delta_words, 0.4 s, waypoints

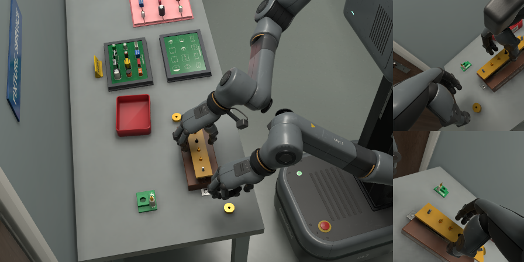R -31 1187 824, 0 100 1, -98 0 -18, 55, tips 17 11 124, 27 82 125, 6 83 125, -13 40 67. L 55 1150 657, -2 100 0, 99 2 11, 52, tips 17 -11 124, 27 -80 125, 6 -80 125, -13 -40 66. Camera 1265, -2 81 59, 100 3 0

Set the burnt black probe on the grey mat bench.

R down 12 tipaway 0 close 4t500502499i500497499m500497499r500500500 L right 4 tipright 1 close 5t500496499i500504500m500504500r500500500
